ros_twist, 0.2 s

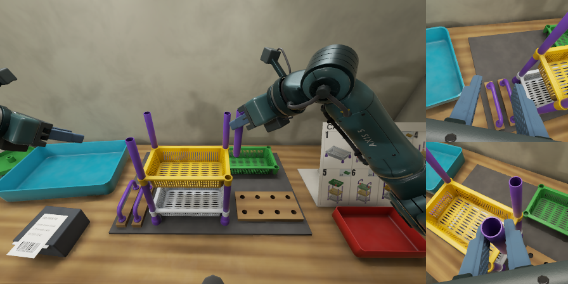R 489 -62 1137, 55 48 -68, 65 -76 0, 19. L 476 343 1108, 67 -31 -68, -42 -91 0, 37. Base. Head 0 36. Camera 117 0 1353, 81 0 -59, 0 -100 0

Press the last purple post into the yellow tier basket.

right_twist: {linear: {x: -0.069, y: 0.076, z: -0.007}, angular: {x: 0.00, y: 0.00, z: 0.03}}
right_gripper: {position: 0.010}
left_twist: {linear: {x: 0.000, y: 0.000, z: 0.000}, angular: {x: 0.00, y: 0.00, z: 0.00}}
left_gripper: {position: 0.037}
cmd_vel: {linear: {x: 0.000, y: 0.000}, angular: {z: 0.00}}
head: {pan: 0.00, tilt: 0.00}
